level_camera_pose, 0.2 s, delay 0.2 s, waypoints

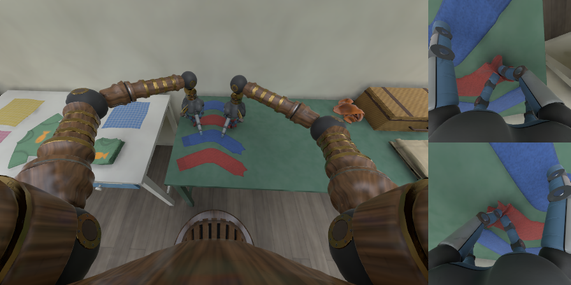R 118 699 612, 0 100 0, -84 0 54, 0, tips 0 -5 180, 124 0 173, 0 14 180, -127 0 172. L -124 700 646, 0 100 0, -94 0 -34, 1, tips 0 9 179, 127 0 173, 0 -12 179, -124 0 174. Base. Head 0 56. Camera 1545, 0 83 55, 100 0 0
R529675403500600500416500554000t500500500i500500500m500500500r500500500 L469675412500600500406500466001t500500500i500500500m500500500r500500500 B500500500 E500500

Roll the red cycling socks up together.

R529667401501600500416501554000t500513493i495500503m500482489r504500502 L469668409500600500406500466000t500488493m500516490r505500503
